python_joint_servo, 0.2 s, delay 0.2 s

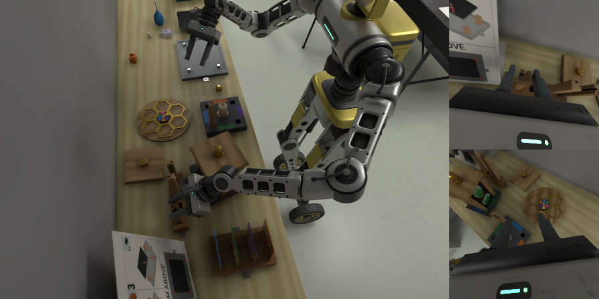R joints 35 27 -14 109 -122 90 -16, 515 -147 257, 46 54 -71, 77 -64 0, 54. L joints 72 56 -89 78 -135 32 50, 646 367 152, 77 1 -64, 2 -100 0, 36. Torso joints 474. Base. Camera 543 707 972, -8 -53 -84, -99 16 -1
right.servo_j([0.614, 0.479, -0.248, 1.902, -2.128, 1.563, -0.273])
right.gripper.move(0.054)
left.servo_j([1.252, 0.969, -1.560, 1.365, -2.348, 0.560, 0.865])
left.gripper.move(0.036)
torso.move(0.474)
base.move(0.000, 0.000, 0.000)

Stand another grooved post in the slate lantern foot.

left.servo_j([1.230, 0.958, -1.556, 1.350, -2.373, 0.547, 0.883])
